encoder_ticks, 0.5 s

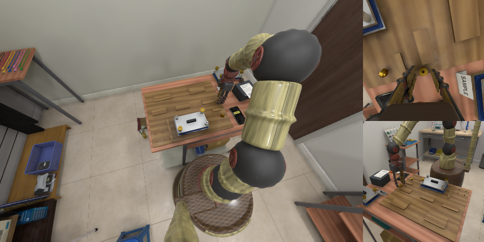R joints 22 7 33 94 0 46 -102, 527 -200 46, 0 0 -100, 98 -17 0, 44. Torso joints 102. Camera 40 176 755, 46 -10 -88, -21 -98 0
2297,2132,2419,3112,2045,2576,890,44,102

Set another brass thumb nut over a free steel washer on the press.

2298,2137,2424,3113,2049,2565,886,44,102
